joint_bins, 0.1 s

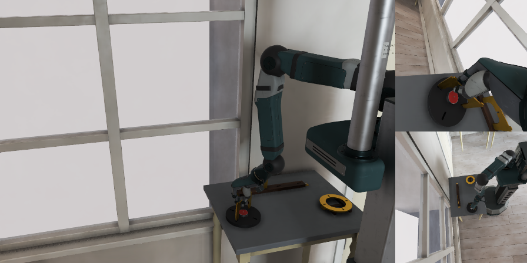R joints -39 76 113 -48 -3, 394 284 82, 5 -1 -100, 75 66 3, 0, tips 16 39 124, 21 51 125, 5 52 125. Torso joints 874. Camera -709 718 863, 90 -22 -38, -24 -97 -1

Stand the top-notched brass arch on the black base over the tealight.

128 130 127 125 126 0 128 128 128 128 128 128 128 128 128 128
